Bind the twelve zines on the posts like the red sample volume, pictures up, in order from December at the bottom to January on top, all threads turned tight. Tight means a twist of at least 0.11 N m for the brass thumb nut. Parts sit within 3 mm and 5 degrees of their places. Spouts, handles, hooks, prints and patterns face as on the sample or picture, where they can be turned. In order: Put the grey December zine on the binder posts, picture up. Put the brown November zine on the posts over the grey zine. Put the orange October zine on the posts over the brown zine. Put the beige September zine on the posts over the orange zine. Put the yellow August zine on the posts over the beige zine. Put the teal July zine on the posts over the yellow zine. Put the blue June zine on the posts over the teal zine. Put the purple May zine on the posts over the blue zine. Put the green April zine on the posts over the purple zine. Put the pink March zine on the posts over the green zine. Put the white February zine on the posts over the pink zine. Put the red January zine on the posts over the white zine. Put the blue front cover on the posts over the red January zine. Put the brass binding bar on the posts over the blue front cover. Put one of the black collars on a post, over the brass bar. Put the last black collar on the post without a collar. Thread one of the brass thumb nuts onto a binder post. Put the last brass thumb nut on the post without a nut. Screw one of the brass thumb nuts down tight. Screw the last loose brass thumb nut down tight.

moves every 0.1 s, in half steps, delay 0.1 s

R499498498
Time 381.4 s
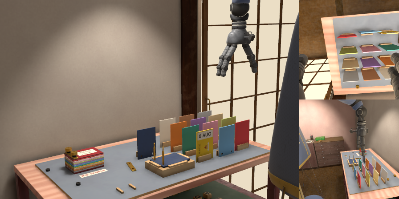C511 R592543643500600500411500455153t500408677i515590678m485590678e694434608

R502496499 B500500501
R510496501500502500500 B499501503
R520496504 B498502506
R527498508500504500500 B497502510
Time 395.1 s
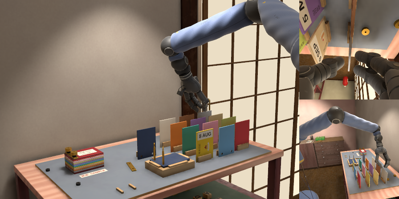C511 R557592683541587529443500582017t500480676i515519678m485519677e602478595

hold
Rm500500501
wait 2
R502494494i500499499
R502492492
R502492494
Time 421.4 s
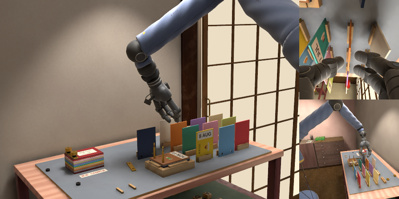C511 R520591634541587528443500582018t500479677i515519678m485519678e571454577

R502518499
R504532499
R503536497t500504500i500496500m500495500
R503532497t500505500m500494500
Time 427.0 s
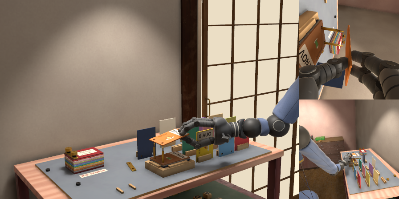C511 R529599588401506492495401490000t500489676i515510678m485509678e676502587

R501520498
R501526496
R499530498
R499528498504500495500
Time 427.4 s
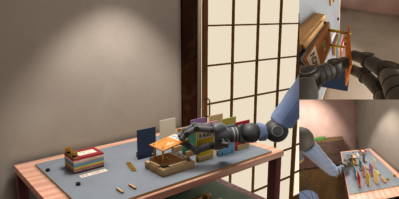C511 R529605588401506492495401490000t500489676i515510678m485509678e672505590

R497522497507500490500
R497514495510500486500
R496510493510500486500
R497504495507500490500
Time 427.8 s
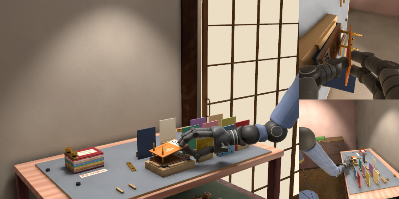C511 R528609587401514492487402484000t500489676i515510678m485509678e672503589

R499500498
hold
hold
R497500497t500511495i500491496m500491496
R497502497t500501500i500499500m500499500
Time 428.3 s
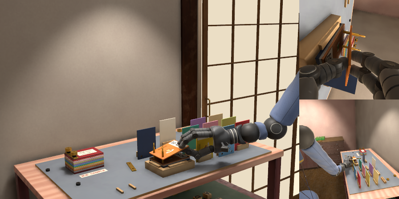C511 R528609587402517492485403483000t500489676i515510678m485509678e672502589

Rt500498500i500501500m500501500
Rt500498500i500503500m500503500
R500498500501502498500t500497500i500504500m500504500
R507498504499504496500t500495500i500505500m500507500
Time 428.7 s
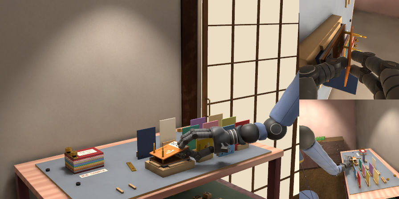C511 R528610587402517493484403483004t500486677i515513678m485511678e672502589

R514502508500508494500e512496493
R517504511500510494500
R517504511500508494500
R517504511500508494500
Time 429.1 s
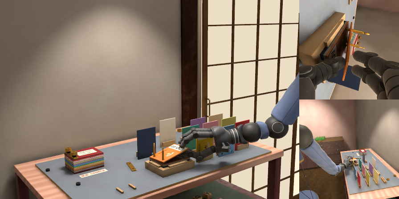C511 R531611590402521498480403484013t500481677i515517678m485517678e675500587

R514504508502508494500
R511504505502508494500
R509506505500506494500
R509504505499506496500
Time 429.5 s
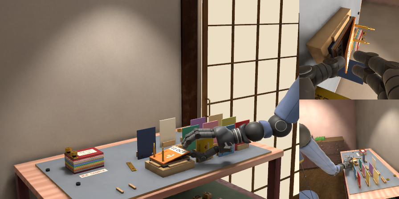C511 R534613592403525503475404485014t500481677i515517678m485517678e676498586

R516492496
R522472490501504496500t500497500i500503500m500503500
R521440494498510487500
R515412500496518480500t500498500m500502500
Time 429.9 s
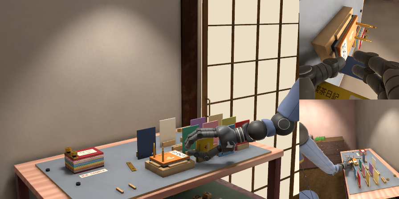C511 R538608592405530508469406487017t500479676i515519678m485519678e681491582

R511400505495522475500i500501500
R507404511493524473500
R507416519494526471500
R507428527494526471500
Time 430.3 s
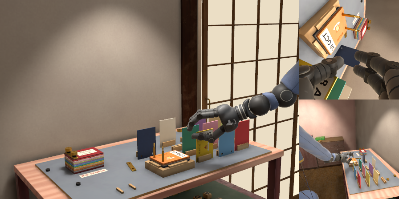C511 R540591594413545520453412497018t500479677i515520678m485519678e687468567

R511444534493526473500
R514460544493526473500
R518476551493524473500
R520488560493524473500
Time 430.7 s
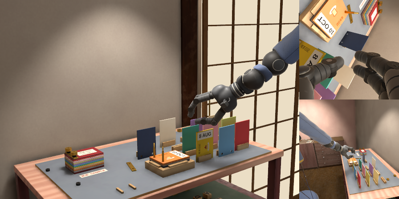C511 R544581604431564534436425513018t500479677i515520678m485519678e680448559

R523494563493526473500
R523496563494526471500
R522496565494526471500
R522498565496526472500e430478519
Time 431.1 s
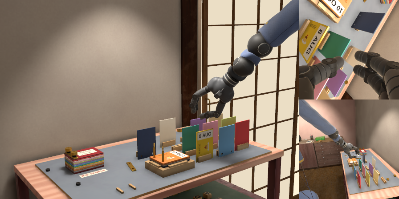C511 R548581617450576540427438527018t500479677i515520678m485519678e665436558

R522498565496526472500e443500529
R523498563494526471500e435500531
R525498564494526471500e413492526
R522498565494526471500e403490525
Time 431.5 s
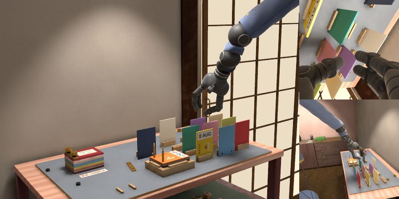C511 R554581631474586544423454544018t500479677i515520678m485519678e651434562

R522498565494526471500e398496528
R524500566496526472500e395502531
R524500566496526472500e392510533
R524500566493526473500e390518532
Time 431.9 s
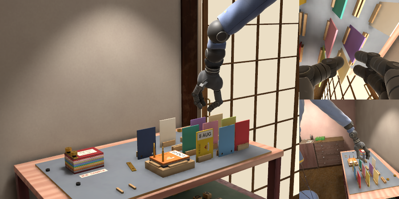C511 R559581645500591542425472560018t500479677i515520678m485519678e630433567

R524502566493526473500e398534541
R524506566496526472500e418562557
R522522561496524472500e434592574
R520538552495524474500e437608577
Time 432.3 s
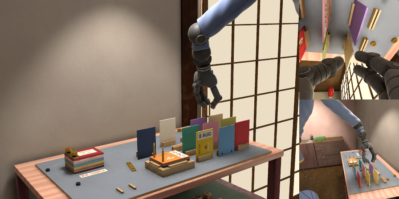C511 R564582659525590535434489574018t500479677i515520678m485519678e614443577

R516542536496518478500e439590559
R511536520498512485500e444562535
R507516506500506492500
hold
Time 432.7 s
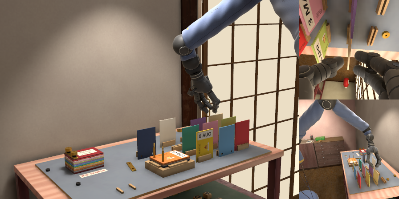C511 R567591666541587528443500582018t500479677i515520678m485519678e605455584

hold
hold
R500510500
R500522500
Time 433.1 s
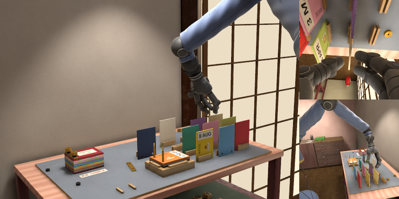C511 R567591666541586529443500582018t500479677i515520678m485519678e604456585

R501534498
R501538498t500504500i500496500m500496500
R502534499t500505500i500495500m500495500
R503524497t500505500i500495500m500495500
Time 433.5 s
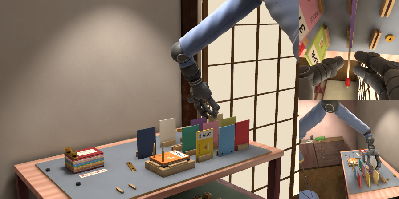C511 R567599666541586528443500582015t500481677i515518678m485518678e603461587

R501510496t500505500i500495500m500495500
Rt500505500i500495500m500495500
Rt500505500i500495500m500495500
Rt500505500i500495500m500495500
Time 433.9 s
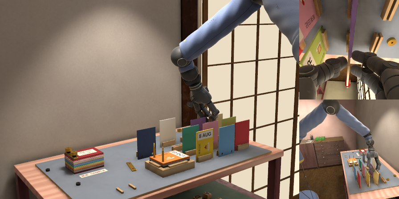C511 R567601666541586529443500582003t500487677i515512678m485512678e603462588

Rt500501500i500499500m500499500
R502496499t500508496i500493497m500493497
R502482499t500517491i500487493m500487493
R503462497t500523488i500483491m500482491
R501434496t500521489e498470485
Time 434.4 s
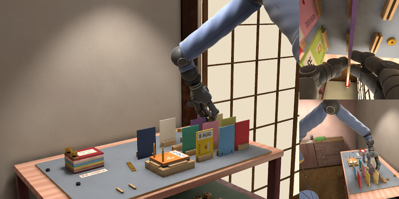C511 R567599667541586529443500582000t500489676i515510678m485510678e604460587

R501414496t500521489i500483493e499460477
R499396496e500456473
R501390496e500456471
R502388499e498454470
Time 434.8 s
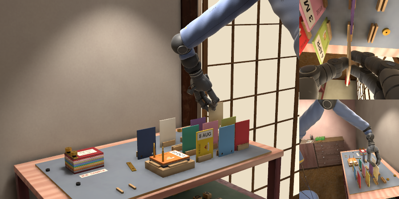C511 R567581666541587529442500582000t500489676i515510678m485510678e606448580

R501388498500500500500e496456470
R499388496e501458467
R497392489501496504500e509456463
R491420474503490511500e537452461
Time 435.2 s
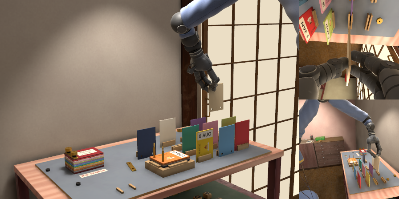C511 R567559666540587529442499582000t500489676i515510678m485510678e609437572

R487448459505484518500e570462469
R487478452506482523500e595484482
R483500451505480526500e606506494
R481516451505478526500e609520499
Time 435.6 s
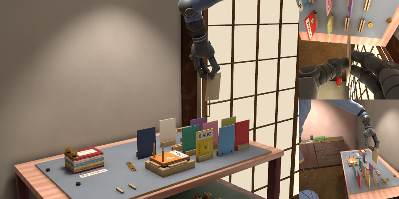C511 R563550658524590536434488574000t500489676i515510678m485510678e628431565

R480520448504478528500e610526502
R481518446504478528500e610532502
R481516446504478528500
R479520444506476529500
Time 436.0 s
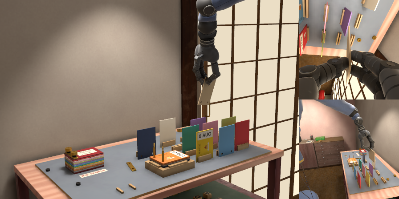C511 R558555648500591542427472562000t500489676i515510678m485510678e651435564

R479522444505476531500
R479522444505476531500
R479522444505476531500
R479522444505476531500e594562493
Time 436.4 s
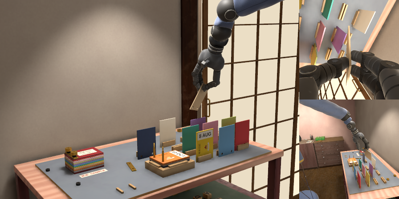C511 R553560637474586544425453547000t500489676i515510678m485510678e672446562

R479522444505476531500e590566491
R479522444505474531500e586570492
R479522446505474531500
R481522446505474531500
